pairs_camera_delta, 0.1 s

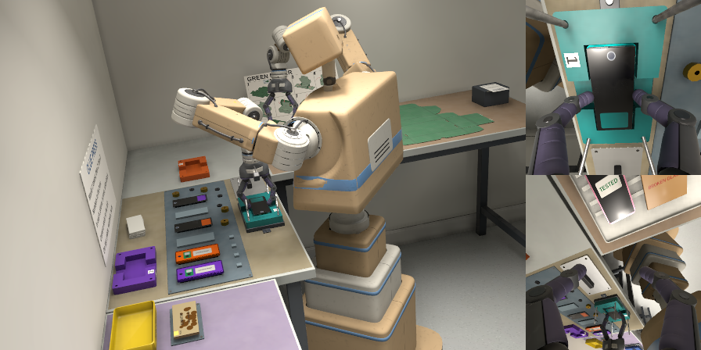R 70 -213 2090, 6 98 17, 95 0 -30, 68, tips 0 -43 146, 0 42 147. L -13 89 1771, 13 91 39, -98 18 -11, 49, tips 0 33 146, 0 -33 147. Base. Camera 810, -12 -91 -39

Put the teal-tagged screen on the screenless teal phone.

R: position x=+0 y=+0 z=+0 grip=+1 thumb thumb_x=+0 thumb_y=+0 thumb_z=+0 index index_x=+0 index_y=+0 index_z=+0 | L: position x=+0 y=+5 z=+3 grip=-15 thumb thumb_x=+0 thumb_y=-3 thumb_z=+0 index index_x=+0 index_y=+5 index_z=-1
